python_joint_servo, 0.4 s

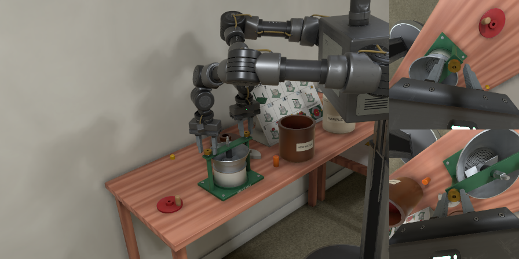R joints 100 13 -112 117 -68 0 79, 426 -101 989, 0 0 -100, 92 39 0, 28. L joints 99 -4 -118 68 -66 18 53, 580 20 989, 0 0 -100, 93 -38 0, 46. Torso joints 823. Base. Camera 527 1336 1707, 6 -90 -43, -99 -2 -11
right.servo_j([1.748, 0.230, -1.958, 2.047, -1.180, 0.000, 1.383])
right.gripper.move(0.028)
left.servo_j([1.723, -0.078, -2.059, 1.193, -1.150, 0.321, 0.918])
left.gripper.move(0.046)
torso.move(0.823)
base.move(0.000, 0.000, 0.000)

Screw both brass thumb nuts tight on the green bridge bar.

right.servo_j([1.748, 0.233, -1.959, 2.047, -1.180, -0.001, 1.381])
right.gripper.move(0.022)
left.servo_j([1.722, -0.079, -2.057, 1.195, -1.151, 0.320, 0.921])
left.gripper.move(0.024)
